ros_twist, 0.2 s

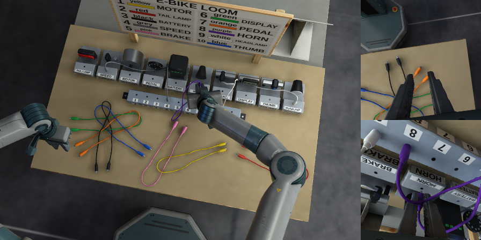R 806 -45 888, 58 19 -79, -31 95 0, 12. L 447 399 1031, -18 -1 -98, 0 100 -1, 29. Base. Camera 340 -67 2308, 22 5 -98, 19 -98 -1

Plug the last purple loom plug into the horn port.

right_twist: {linear: {x: -0.001, y: -0.001, z: -0.005}, angular: {x: 0.00, y: 0.00, z: 0.00}}
right_gripper: {position: 0.000}
left_twist: {linear: {x: 0.000, y: 0.000, z: 0.000}, angular: {x: 0.00, y: 0.00, z: 0.00}}
left_gripper: {position: 0.029}
cmd_vel: {linear: {x: 0.000, y: 0.000}, angular: {z: 0.00}}
